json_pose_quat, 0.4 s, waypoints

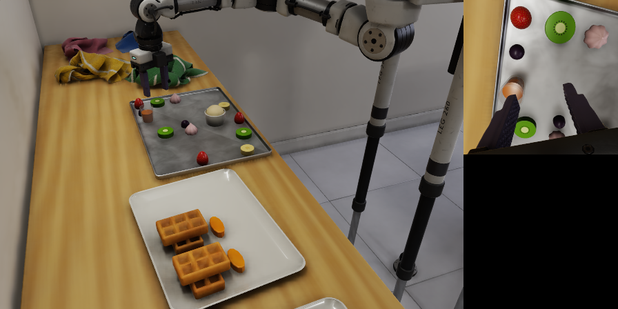R 813 -189 93, 0 0 -100, -82 -57 0, 54. Base. Camera 799 929 583, -15 -82 -55, -98 19 -2
{"arm": {"position": [0.813, -0.189, 0.093], "rotation": [0.000, -0.887, 0.462, 0.001], "gripper": 0.054}, "base": [0.000, 0.000, 0.000]}

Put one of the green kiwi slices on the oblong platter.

{"arm": {"position": [0.817, -0.262, 0.054], "rotation": [-0.002, -0.902, 0.431, 0.001]}}
